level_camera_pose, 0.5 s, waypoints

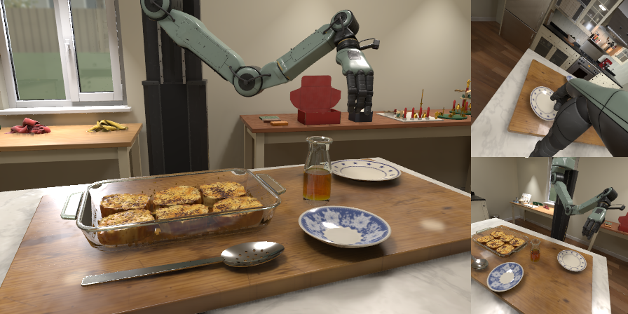R 353 141 1061, 0 100 0, -1 0 -100, 107, tips 19 -13 148, 25 125 149, 5 101 147, -16 109 146. Camera 331, 0 27 96, 100 1 0
R588535515500600500499500400107t500500500i500500500m500500500r500500500

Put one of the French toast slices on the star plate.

R588535515500600500499500400080i495500499m503450444r503439434
